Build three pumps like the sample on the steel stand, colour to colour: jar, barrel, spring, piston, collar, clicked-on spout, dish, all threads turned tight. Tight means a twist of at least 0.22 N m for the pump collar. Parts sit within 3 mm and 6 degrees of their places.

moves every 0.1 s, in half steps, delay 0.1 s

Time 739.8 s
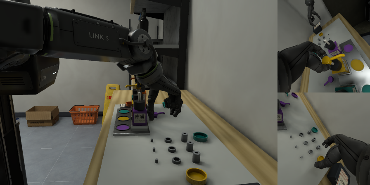C513 R515545374500600500588500548059t513503604i520575605m505575605r492533555l482532550e439492313 L498542463501600500465501594023t513481604i520445605m505445605r491464547l482465543e445489542

Lt500492499i500505499m500502500
Lt500497500i500502500m500501500
Lt500501500i500499500m500499500
L498498501t500501500i499499500
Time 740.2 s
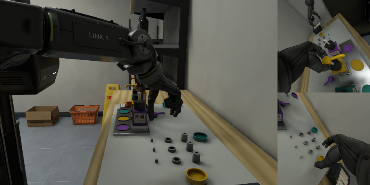C513 R515545374500600500588500548059t513503604i520575605m505575605r492533555l482532550e439492313 L498542463501600500465501594025t513482605i520444606m505444605r491464547l482465543e445489542

L498492501t500502500i499498500m500498500
L498482501t500502500i500497500m500497500
L498478501t500503500i500497500m500497500
L498478499t500502500i500495500m500496500r500500501l500500501
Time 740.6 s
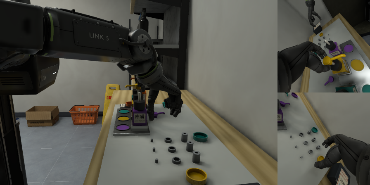C513 R515545374500600500588500548059t513503604i520575605m505575605r492533555l482532550e439492313 L498540463501600500465501594030t513484604i520441606m505441605r491464547l482465543e445488542

L498484499t500499500r501503503l501502503
Lr500502505l500502505
Lm500499500r500501503l500501503
Lm500499500r500500502l501501503
